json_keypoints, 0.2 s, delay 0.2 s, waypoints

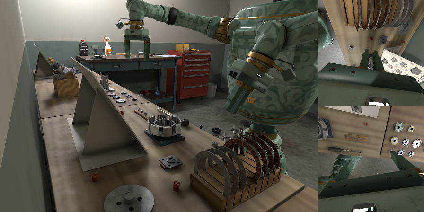R 501 -367 261, 0 0 -100, 36 -93 1, 110. L 460 166 166, 39 -18 -90, 90 -14 42, 13. Base. Camera 907 526 342, -49 -82 -31, -86 51 2
{"right": {"points": [500.2, -366.7, 381.1, 477.5, -306.4, 260.8, 523.8, -427.9, 261.5]}, "left": {"points": [412.3, 186.9, 274.6, 474.2, 163.5, 173.2, 444.8, 168.2, 159.4]}, "base": [0.0, 0.0, 0.000]}

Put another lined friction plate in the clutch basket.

{"right": {"points": [500.8, -367.2, 380.6, 478.0, -307.0, 260.2, 524.6, -428.4, 260.9]}, "left": {"points": [440.9, 252.1, 276.4, 462.1, 251.0, 157.2, 429.3, 251.0, 155.8]}, "base": [0.0, -0.5, -0.001]}
